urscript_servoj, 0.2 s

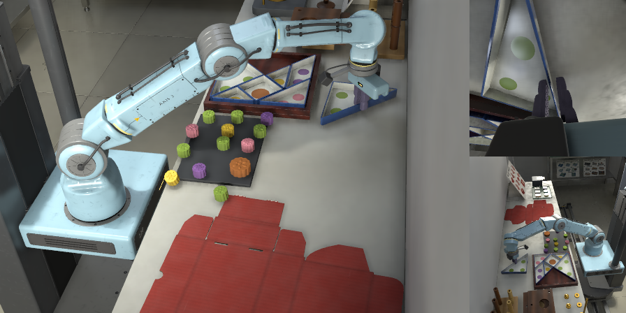R joints -16 52 12 46 -40 100 -46, 684 235 28, -1 0 -100, 64 -77 -1, 13. Torso joints 290. Camera 694 -1077 942, -19 75 -64, 98 20 -6
servoj([-0.2859, 0.9057, 0.2015, 0.7986, -0.6959, 1.7525, -0.8062])
rq_move(209)
set_torso([0.290])

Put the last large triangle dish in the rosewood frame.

rq_move(255)
